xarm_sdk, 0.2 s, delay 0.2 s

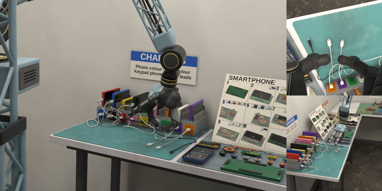R 513 -456 82, 18 13 -97, 54 82 21, 16, tips 0 -21 158, 30 125 157, 0 18 160, -30 125 157. Camera -938 -542 495, 97 10 -20, 12 -99 5
arm.set_servo_cartesian([512.6, -455.8, 82.4, 168.0, 4.5, 145.9])
arm.set_gripper_position(90)
arm.move_thumb(0.0, -21.2, 157.8)
arm.move_index(30.3, 125.0, 156.7)
arm.move_middle(0.0, 18.2, 159.7)
arm.move_ring(-30.3, 125.1, 156.7)

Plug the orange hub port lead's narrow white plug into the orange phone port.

arm.set_servo_cartesian([502.6, -456.9, 48.5, 175.9, 2.0, 148.1])
arm.move_thumb(0.0, -20.9, 157.5)
arm.move_index(30.3, 125.1, 156.8)
arm.move_middle(0.0, 18.4, 159.7)
arm.move_ring(-30.3, 124.3, 157.0)
